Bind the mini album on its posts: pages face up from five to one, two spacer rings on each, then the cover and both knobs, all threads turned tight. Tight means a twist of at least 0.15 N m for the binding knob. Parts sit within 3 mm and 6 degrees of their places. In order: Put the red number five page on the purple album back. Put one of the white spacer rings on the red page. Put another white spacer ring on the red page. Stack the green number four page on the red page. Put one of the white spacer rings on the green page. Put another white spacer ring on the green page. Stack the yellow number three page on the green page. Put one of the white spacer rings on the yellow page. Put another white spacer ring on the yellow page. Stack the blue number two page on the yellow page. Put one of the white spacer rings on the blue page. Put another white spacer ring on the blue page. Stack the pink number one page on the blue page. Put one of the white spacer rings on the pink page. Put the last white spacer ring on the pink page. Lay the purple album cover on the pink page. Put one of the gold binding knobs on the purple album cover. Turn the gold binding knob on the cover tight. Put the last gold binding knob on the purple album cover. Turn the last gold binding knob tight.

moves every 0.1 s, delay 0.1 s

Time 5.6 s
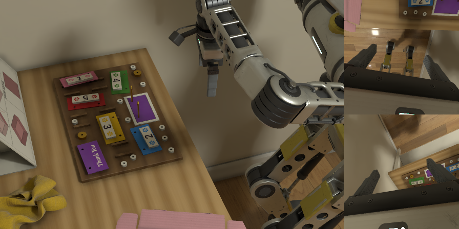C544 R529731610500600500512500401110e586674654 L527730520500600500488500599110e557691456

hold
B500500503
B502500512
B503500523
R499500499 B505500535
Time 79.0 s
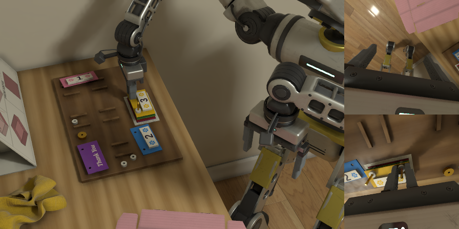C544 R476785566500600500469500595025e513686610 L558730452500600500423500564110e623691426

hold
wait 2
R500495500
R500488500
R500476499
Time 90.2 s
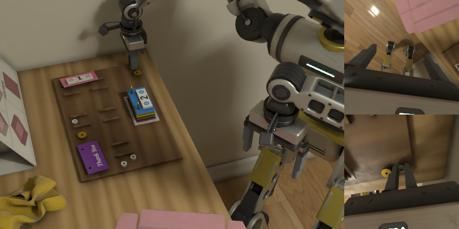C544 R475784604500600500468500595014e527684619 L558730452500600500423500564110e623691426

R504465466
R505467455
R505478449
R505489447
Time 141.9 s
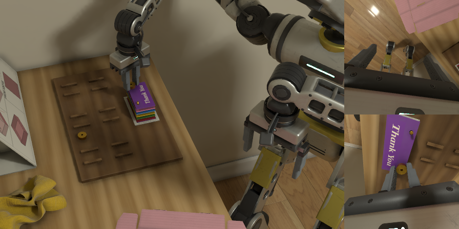C544 R476776566500600500411500455024e518697620 L558730452500600500423500563110e623692426

R500501500500557500500e500499500
R500501500500558500500
R500501500500558500500
R500501500500557500500
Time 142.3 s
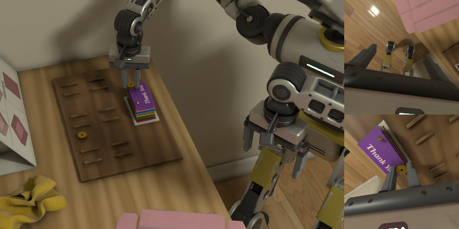C544 R476776566500600500403500526024e518696619 L558730452500600500423500564110e623691426

R500501500500557500500
R500501500500557500500
R500501500500557500500e500497499
R500501500500557500500
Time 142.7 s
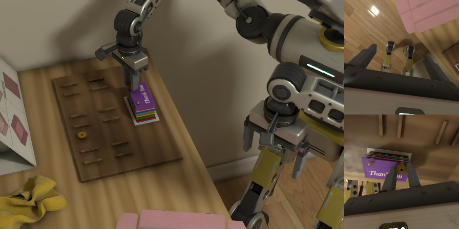C544 R476776566500600500455500589024e518694618 L558730452500600500423500564110e623691426

R500501500500557500500
R500501500500557500500e500497499
R500501500500557500500
R500501500500557500500
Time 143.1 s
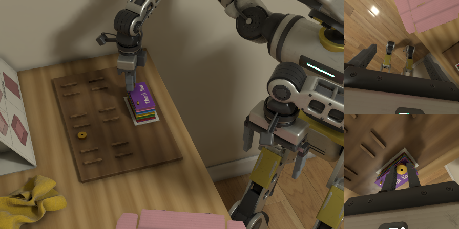C544 R476776567500600500536500593024e518693618 L558730452500600500423500564110e623691426

R500501500500557500500
R500501500500557500500
R500501500500557500500e500497498
R500501500500556500500
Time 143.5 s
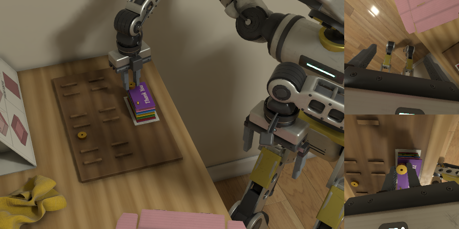C544 R476776567500600500593500536024e518691617 L558730452500600500423500564110e623691426

R500501500500553500500
R500501500500540500500
R500501500500525500510
R500501500500512500508
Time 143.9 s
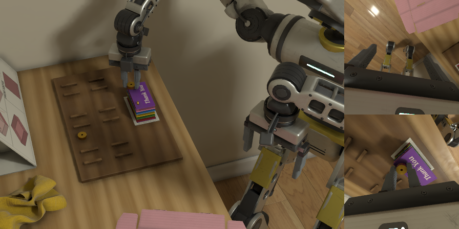C544 R476776567500600500595500468034e518689615 L558730452500600500423500563110e623692426

hold
hold
hold
hold
R500500500500492500500
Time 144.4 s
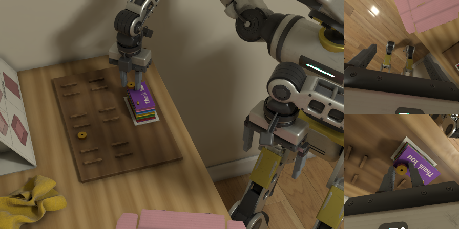C544 R476776567500600500593500464032e518688615 L558730452500600500423500564110e623692426

R500500500500482500500
R500500500500465500500
R500500500500451500500
R500500500500443500500e500509505
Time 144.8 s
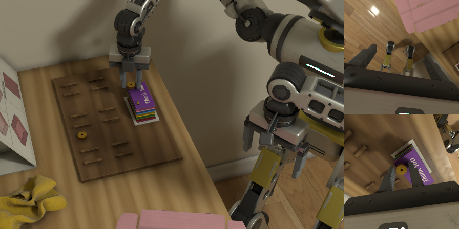C544 R476776567500600500599500511032e518690616 L558730452500600500423500564110e623692426

R500501500500441500500
R500500500500441500500
R500500500501441500500
R500500500500440500500
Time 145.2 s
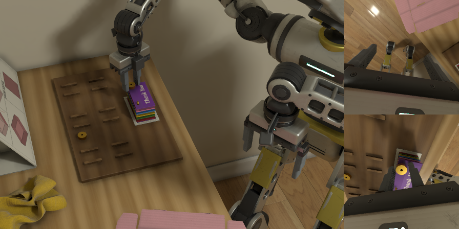C544 R476776567500600500556500583032e518693618 L558730452500600500423500564110e623691426

R500500500500440500500
R500500500500441500500
R500500499500441500500e500507503
R500500500500441500500
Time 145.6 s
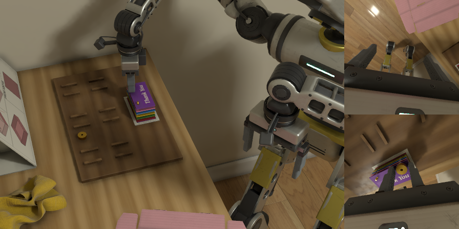C544 R476776566500600500472500596032e518695618 L558731452500600500423500564110e623691426

R500500500500441500500
R500500500500440500500
R500500500500440500500
R500500500500441500500
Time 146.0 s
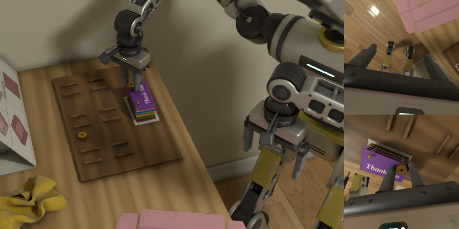C544 R476776566500600500408500540032e518696619 L558730452500600500423500563110e623691426

R500500500500441500500e501506503
R500500500500441500500
R500500500500441500500
R500500500500440500500
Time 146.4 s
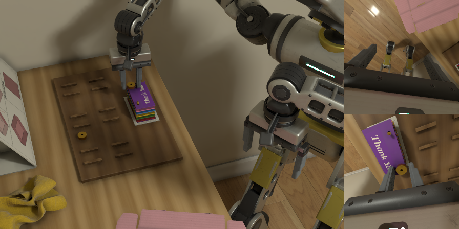C544 R476776566500600500415500447032e519698620 L558730452500600500423500564110e623692426

R500500500500440500500
R500500500500441500500
R500500500501441500500
R500500500501441500500e499506502
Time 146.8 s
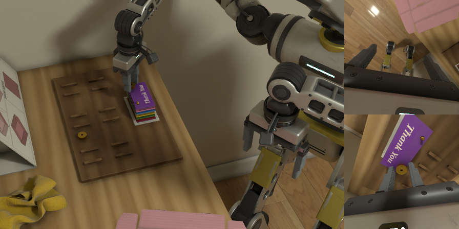C544 R476776566500600500486500401032e519698620 L558730452500600500423500564110e623692426

R500500500500444500500
R500500500500458500500
R500500500500473500485
R500500500500487500500
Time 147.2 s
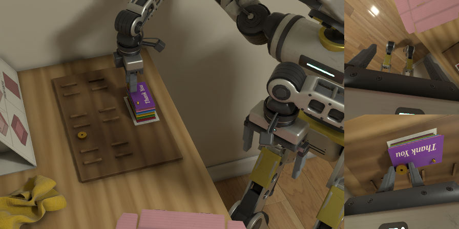C544 R476776566500600500540500408024e519700621 L558731452500600500423500564110e623691426

hold
hold
R500500501500501500500
R500500500500508500500
R500500500500518500500
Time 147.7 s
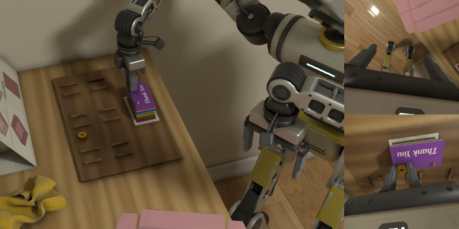C544 R476776566500600500539500408024e519699621 L558731452500600500423500564110e623691426

R500500500500535500500
R500500500500550500500
R500500500500558500500
R500500500500559500500e500500500
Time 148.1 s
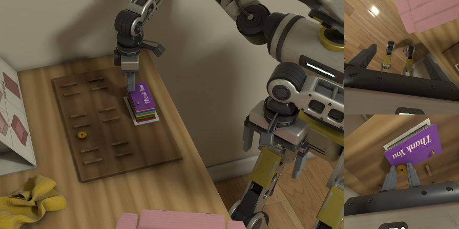C544 R476776567500600500483500401024e518698620 L558730452500600500423500563110e623691426

R500500500500560500500
R500500500500560500500
R500500500500560500500
R500500500499560500500
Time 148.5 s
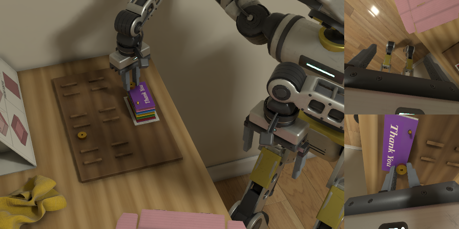C544 R476776567500600501409500460024e518697620 L558730452500600500423500563110e623691426

R500500500499560500500
R500500500500560500500e500499499
R500501500500560500500
R500501500500559500500
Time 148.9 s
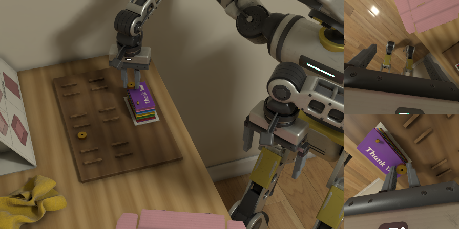C544 R476776567500600500406500535024e518696619 L558731452500600500423500563110e623692426

R500501500500559500500
R500501500500560500500
R500501500500560500500e499499499
R500501500500560500500
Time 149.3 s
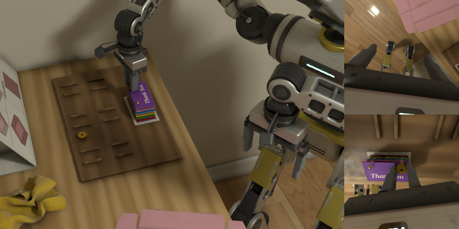C544 R476776567500600500477500597024e518694619 L558730452500600500423500564110e623691426

R500501500500560500500
R500501500500560500500
R500501500500560500500
R500501500500560500500
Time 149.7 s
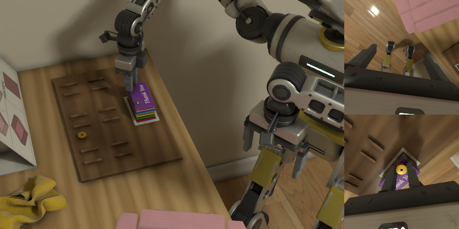C544 R476776567500600500560500580024e518692617 L558731452500600500423500564110e623691426

R500501500500560500500e500497499
R500501500500560500500
R500501500499559500500
R500501500499556500500
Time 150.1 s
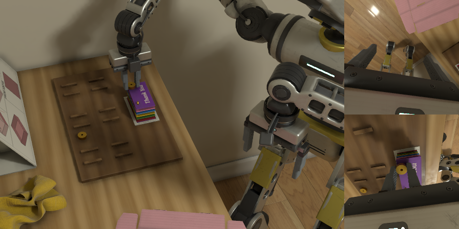C544 R476776567500600500600500505024e518690616 L558730452500600500423500564110e623691426

R500501500500543500500
R500501500500528500510
R500501500500513500508
R500501500500504500500
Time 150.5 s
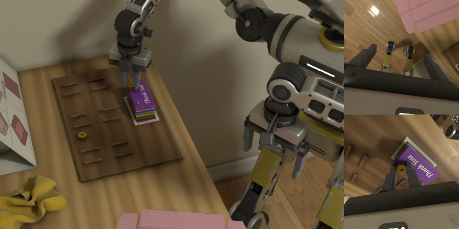C544 R476777567500600500592500461034e518689615 L558730452500600500423500563110e623691426

hold
hold
hold
R500500500500492500500
R500500500500481500500
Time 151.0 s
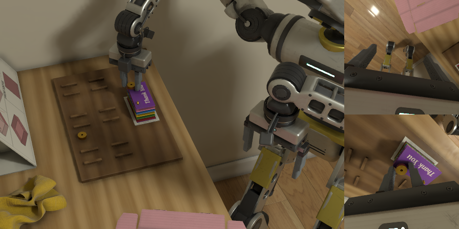C544 R476777567500600500592500461032e518689615 L558730452500600500423500564110e623691426

R500500500500465500500
R500499500500451500500e501508505
R500500500500443500500
R500500500500441500500
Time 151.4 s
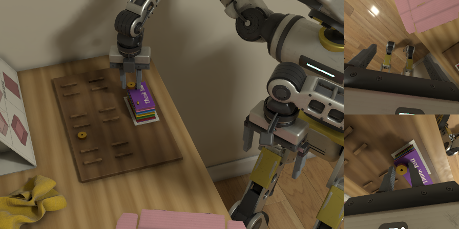C544 R476777566500600500598500517032e518691617 L558730452500600500423500564110e623691426

R500500500500441500500
R500500500501441500500
R500500500501440500500
R500500500500440500500
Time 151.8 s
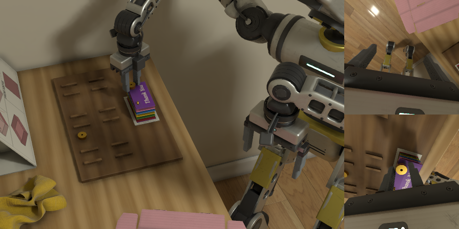C544 R476777567500600500550500586032e518693618 L558730452500600500423500564110e623691426

R500500500500441500500e501507504
R500500500500441500500
R500500500500441500500
R500500500500441500500
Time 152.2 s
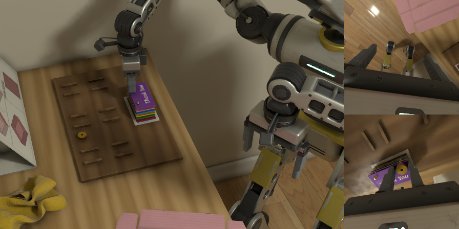C544 R476777566500600500456500590032e518695619 L558730452500600500423500564110e623691426

R500500500500440500500
R500500500500440500500
R500500500500441500500
R500500500500441500500e500506502
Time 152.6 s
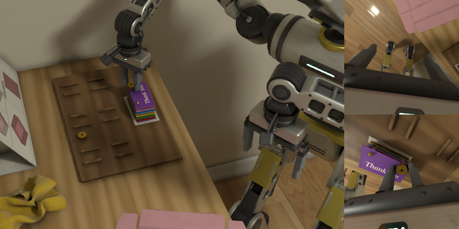C544 R476777566500600500403500524032e518696619 L558730452500600500423500563110e623691426

R500500500500441500500
R500500500500441500500
R500500500501440500500
R500500500500440500500
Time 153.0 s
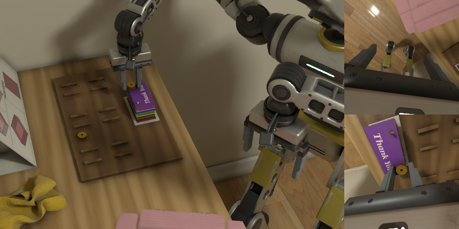C544 R476777567500600500413500451032e518698620 L558730452500600500423500564110e623692426

R500500500500441500500
R500500501500441500500e500504501
R500500500500441500500
R500499500500445500500
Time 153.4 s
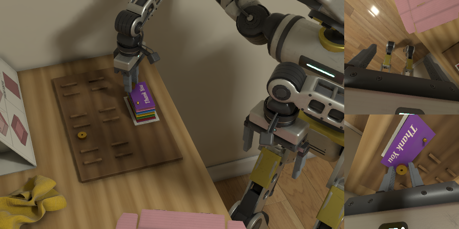C544 R476777566500600500493500400032e519699620 L558730452500600500423500564110e623691426

R500500500501458500500
R500500500500473500486
R500500500500487500500
R500500500500496500500
